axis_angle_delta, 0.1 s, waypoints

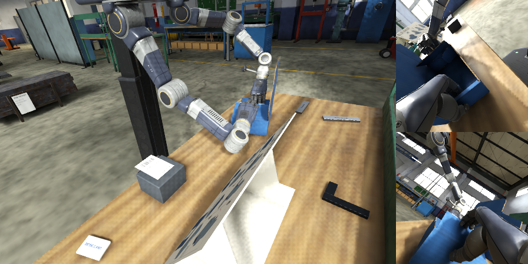R 496 -64 101, 1 84 -54, 0 54 84, 59, tips 14 1 125, 21 74 125, 4 77 125, -12 82 121, -28 75 109. L 498 164 38, 0 4 -100, 6 100 4, 4, tips 16 -35 124, 21 -54 125, 4 -54 125, -13 -52 121, -27 -51 109. Base. Camera 639 -867 521, -37 77 -53, 92 39 -8

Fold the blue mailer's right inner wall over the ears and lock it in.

right position: 0.0 0.0 -0.3; rotation: -0.95 0.15 0.26 0.3; gripper: 5.5; thumb: 0.1 0.4 0.0; index: 0.0 -0.1 0.0; middle: 0.0 0.1 0.0; ring: 0.0 0.1 0.0; little: 0.0 0.0 0.0
left position: 0.0 -0.2 -0.2; rotation: -0.28 -0.59 0.76 0.1; gripper: 0.0; thumb: 0.0 -2.2 -0.8; index: -0.1 0.9 -0.3; middle: 0.0 0.5 -0.3; ring: 0.1 0.4 -0.2; little: 0.0 0.0 0.0
base: 0.0 0.0 -0.1
